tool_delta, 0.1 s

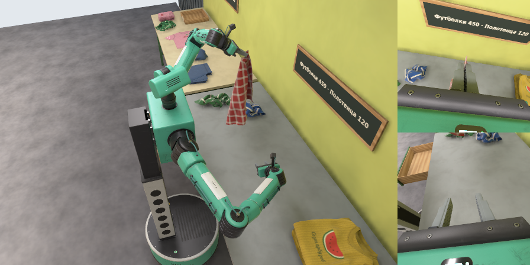R 272 1215 1042, -20 50 85, 98 1 22, 45. L 204 742 1417, 80 56 19, 23 0 -97, 3. Base. Camera 2297, -4 68 74, 100 6 0

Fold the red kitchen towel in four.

R500500500 L500500500500500500499 B500500500
